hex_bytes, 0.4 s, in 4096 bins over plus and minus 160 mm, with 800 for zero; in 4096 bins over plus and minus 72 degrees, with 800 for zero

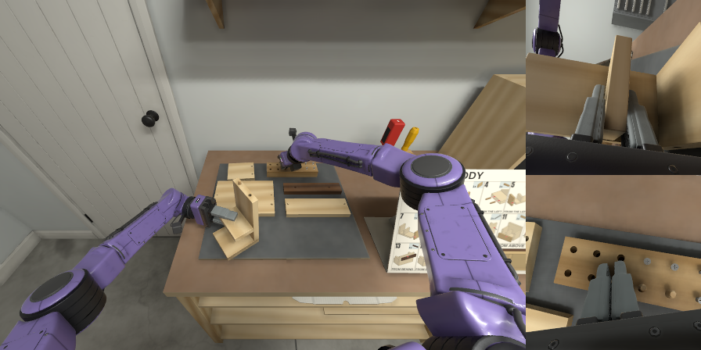R 90 554 653, -20 82 54, 94 0 35, 6. L -89 523 367, 95 0 -31, 0 100 0, 22. Base. Head -15 43. Camera 612, 0 68 73, 100 0 0

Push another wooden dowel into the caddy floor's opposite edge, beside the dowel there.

8F07725A78347ED7E8FFF800800800800800800FFF800800800800800
